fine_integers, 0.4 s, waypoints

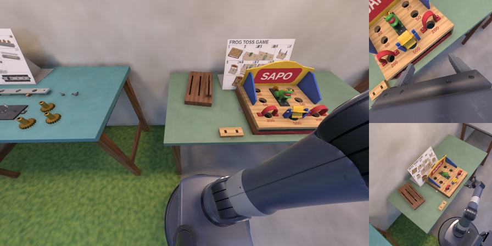R 268 -432 184, 57 -24 -79, -39 -92 0, 90. Base. Head 0 53. Camera 14 152 561, 60 0 -80, 0 -100 0
26760,-43191,18413,27968,-5743,9644,8963,0,0,0,-1,9260

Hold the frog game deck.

23608,-47223,18122,27344,-7091,9374,8963,21,-15,-1,-105,9197
